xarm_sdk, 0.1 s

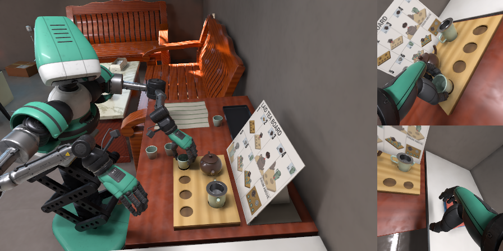R 513 -380 183, 0 5 -100, 97 -22 -1, 74, tips 15 2 125, 21 91 126, 4 91 125, -12 92 121, -27 93 108. L 580 -36 64, 0 2 -100, -97 23 0, 44, tips 15 -18 124, 21 -76 125, 4 -77 125, -12 -71 122, -28 -73 109. Base. Camera 833 -862 803, -22 81 -55, 97 23 -4
right.set_servo_cartesian([513.4, -379.8, 183.1, -179.5, -2.8, 77.0])
right.set_gripper_position(654)
right.move_thumb(15.0, 2.3, 124.7)
right.move_index(20.9, 91.0, 125.8)
right.move_middle(4.0, 91.3, 125.3)
right.move_ring(-12.2, 91.7, 121.3)
right.move_little(-27.2, 93.1, 107.8)
left.set_servo_cartesian([580.2, -36.4, 64.4, 179.9, 0.9, -103.4])
left.set_gripper_position(391)
left.move_thumb(15.3, -17.8, 124.2)
left.move_index(21.1, -76.3, 125.4)
left.move_middle(4.4, -77.5, 125.5)
left.move_ring(-12.3, -70.8, 121.8)
left.move_little(-27.8, -72.7, 109.2)
base.move(0.0, 0.0, 0.0)

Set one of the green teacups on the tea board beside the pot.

right.set_servo_cartesian([513.4, -379.7, 183.2, -179.6, -2.8, 77.0])
right.set_gripper_position(650)
right.move_thumb(15.2, 2.0, 124.7)
right.move_index(20.9, 90.8, 125.8)
right.move_middle(3.9, 91.9, 125.3)
right.move_ring(-12.2, 91.5, 121.3)
right.move_little(-27.2, 93.1, 107.9)
left.set_servo_cartesian([580.4, -36.5, 55.8, 180.0, 0.8, -103.4])
left.set_gripper_position(261)
left.move_thumb(15.4, -23.3, 123.7)
left.move_index(21.0, -71.5, 124.6)
left.move_middle(4.5, -74.5, 124.8)
left.move_ring(-12.3, -71.2, 121.8)
left.move_little(-27.7, -72.5, 109.2)
base.move(-0.1, 0.0, 0.0)
